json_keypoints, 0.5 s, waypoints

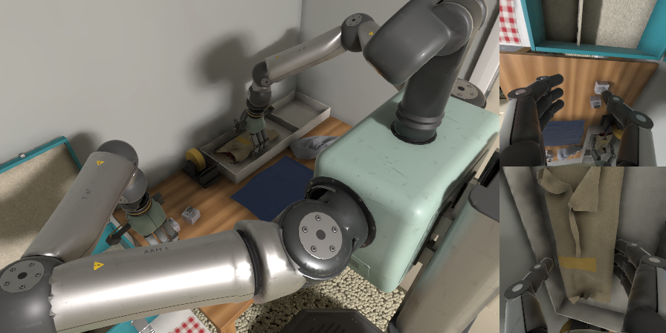R 662 -200 41, 29 -1 -96, -96 -2 -29, 95, tips 0 -57 145, 23 56 147, 0 56 147, -23 56 147. L 463 306 150, 13 -14 -98, 99 4 13, 59, tips 0 39 145, 23 -38 147, 0 -38 147, -23 -37 147. Base. Camera -94 495 886, 53 -49 -69, -70 -72 -3
{"right": {"points": [628.2, -198.5, 156.1, 717.5, -198.7, 57.5, 607.3, -200.4, 24.7], "thumb": [0.0, -56.5, 145.0], "index": [23.0, 56.0, 146.7], "middle": [0.0, 56.3, 146.8], "ring": [-23.0, 55.7, 146.6]}, "left": {"points": [447.4, 322.2, 267.4, 502.5, 307.4, 154.7, 423.8, 304.1, 144.6], "thumb": [0.0, 38.8, 145.4], "index": [23.0, -37.7, 146.9], "middle": [0.0, -38.3, 146.7], "ring": [-23.0, -37.5, 146.8]}, "base": [0.0, 0.0, 0.000]}

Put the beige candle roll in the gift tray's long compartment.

{"right": {"points": [610.9, -199.4, 155.7, 708.7, -198.9, 68.2, 611.7, -200.2, 24.5], "thumb": [0.0, -53.2, 145.1], "index": [23.0, 51.7, 146.7], "middle": [0.0, 52.0, 146.7], "ring": [-23.0, 51.0, 146.6]}, "left": {"points": [447.2, 322.0, 267.6, 502.6, 307.2, 154.8, 423.5, 303.9, 144.7], "thumb": [0.0, 39.2, 145.4], "middle": [0.0, -38.1, 146.9], "ring": [-23.0, -37.6, 146.9]}, "base": [0.2, 0.0, 0.000]}
